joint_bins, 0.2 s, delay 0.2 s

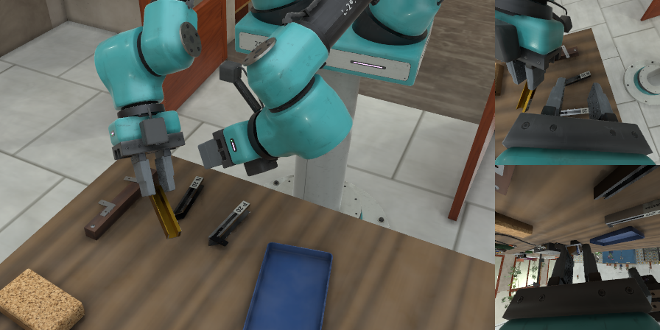R joints -12 61 64 7 24 126, 862 -50 104, 50 44 -75, -77 62 -15, 19. L joints -9 66 46 33 76 -120, 779 15 128, -16 -77 -62, -89 39 -25, 40. Camera 1355 298 625, -72 -30 -63, -38 92 0

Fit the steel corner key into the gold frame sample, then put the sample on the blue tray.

123 114 155 95 132 147 0 128 128 128 128 128 128 108
